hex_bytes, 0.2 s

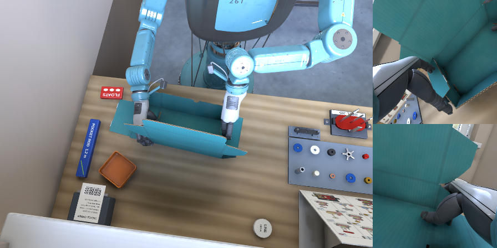R -119 950 290, 40 77 -50, -38 -36 -85, 44, tips 27 21 123, 20 80 125, 4 79 125. L 142 856 319, 16 99 4, 18 -7 98, 96, tips 15 12 123, 23 -107 124, 8 -106 125. Base. Camera 969, 0 94 33, 100 0 0

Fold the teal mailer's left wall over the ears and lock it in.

7FC80280480080080077C80080080080080080080080080073F88983D8648EA7AF0008008008007F18057FC7E37F7804800800800
